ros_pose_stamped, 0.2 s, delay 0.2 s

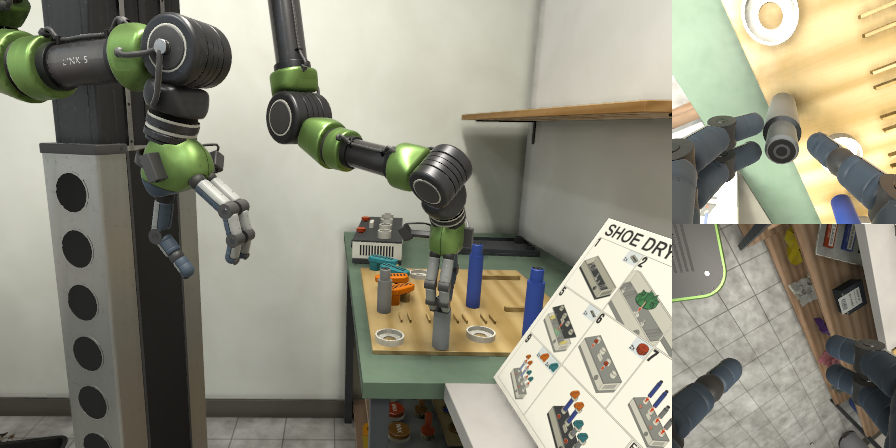R 199 -220 239, 37 0 -93, 93 0 37, 60, tips 0 -39 145, 12 38 146, -12 38 146. L 444 118 99, 0 0 -100, 14 99 0, 31, tips 0 25 145, 12 -23 147, -12 -23 146. Base. Camera 520 -685 396, -32 92 -21, 94 33 1
right_pose: {position: {x: 0.1994, y: -0.2196, z: 0.2390}, orientation: {x: 0.694, y: 0.694, z: 0.134, w: 0.133}}
right_gripper: {position: 0.0596}
right_thumb: {thumb_x: 0.0000, thumb_y: -0.0391, thumb_z: 0.1451}
right_index: {index_x: 0.0115, index_y: 0.0376, index_z: 0.1463}
right_middle: {middle_x: -0.0115, middle_y: 0.0376, middle_z: 0.1463}
left_pose: {position: {x: 0.4445, y: 0.1181, z: 0.0994}, orientation: {x: -0.071, y: -0.997, z: 0.000, w: 0.000}}
left_gripper: {position: 0.0312}
left_thumb: {thumb_x: 0.0000, thumb_y: 0.0253, thumb_z: 0.1451}
left_index: {index_x: 0.0115, index_y: -0.0227, index_z: 0.1467}
left_middle: {middle_x: -0.0115, middle_y: -0.0232, middle_z: 0.1465}
base: {forward: 0.0000, left: 0.0000, turn_left: 0.000}

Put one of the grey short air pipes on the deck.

right_pose: {position: {x: 0.1993, y: -0.2196, z: 0.2390}, orientation: {x: 0.694, y: 0.695, z: 0.133, w: 0.134}}
right_gripper: {position: 0.0600}
right_thumb: {thumb_x: 0.0000, thumb_y: -0.0396, thumb_z: 0.1449}
right_index: {index_x: 0.0115, index_y: 0.0374, index_z: 0.1464}
right_middle: {middle_x: -0.0115, middle_y: 0.0374, middle_z: 0.1464}
left_pose: {position: {x: 0.4443, y: 0.1182, z: 0.0960}, orientation: {x: -0.071, y: -0.997, z: 0.000, w: 0.000}}
left_gripper: {position: 0.0183}
left_thumb: {thumb_x: 0.0000, thumb_y: 0.0190, thumb_z: 0.1451}
left_index: {index_x: 0.0115, index_y: -0.0150, index_z: 0.1467}
left_middle: {middle_x: -0.0115, middle_y: -0.0155, middle_z: 0.1465}
base: {forward: 0.0000, left: -0.0001, turn_left: 0.000}
